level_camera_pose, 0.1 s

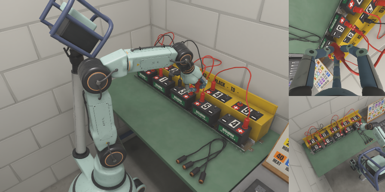R 219 625 877, 39 87 32, 68 -50 54, 20, tips 0 -17 144, 17 9 145, -16 9 145. Base. Camera 949, -3 61 80, 100 5 0
R555656469539587532568450554020t500500500i500500500m500500500 B500500500

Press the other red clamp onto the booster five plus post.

R569650465543584534566445551005t500515492i474488484m524489485
